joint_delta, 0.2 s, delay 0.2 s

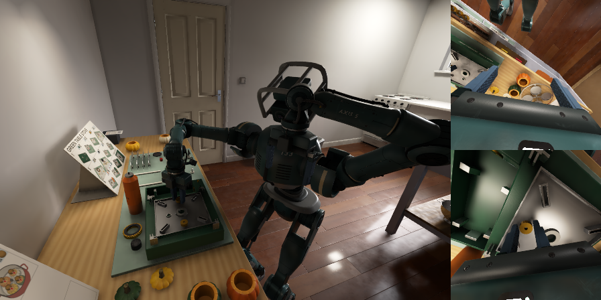R joints 103 43 -95 99 -80 92 -144, 467 -185 98, 0 0 -100, -35 94 0, 30. L joints 155 42 -110 107 142 -102 62, 309 171 327, 0 0 -100, 0 100 0, 110. Torso joints 315. Base. Camera 777 419 618, -62 -67 -42, -74 67 2

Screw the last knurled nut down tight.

R504499492500502495395470 L500499500499500500500500
